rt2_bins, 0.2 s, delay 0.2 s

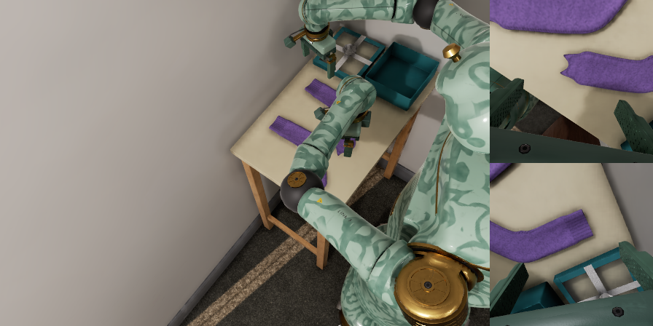R 509 -354 132, -5 2 -100, 88 -47 -5, 110. L 330 -168 112, 1 -4 -100, 28 -96 4, 110. Base. Camera 178 423 1161, 33 -33 -89, -87 -47 -15

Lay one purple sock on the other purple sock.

0 129 126 122 128 129 138 0 127 124 126 128 128 128 0 128 128 128
